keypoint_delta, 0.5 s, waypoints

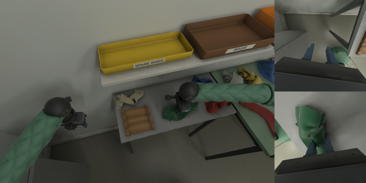R 228 730 318, 0 100 -1, -12 1 99, 26. L -308 646 199, 0 100 0, 100 0 4, 40. Base. Camera 748, -2 85 52, 100 3 0

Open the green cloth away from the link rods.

R500503500500500505501500495 L500500501 B500500500
